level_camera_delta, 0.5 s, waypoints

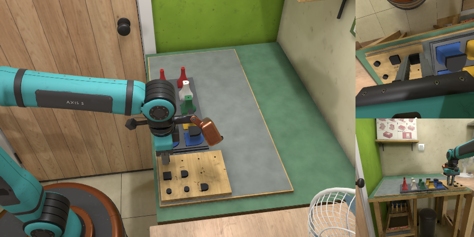R -68 768 606, 0 100 0, -11 0 99, 23. Base. Camera 823, -3 71 70, 100 4 0

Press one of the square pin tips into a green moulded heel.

R500450590500500500477 B500500500
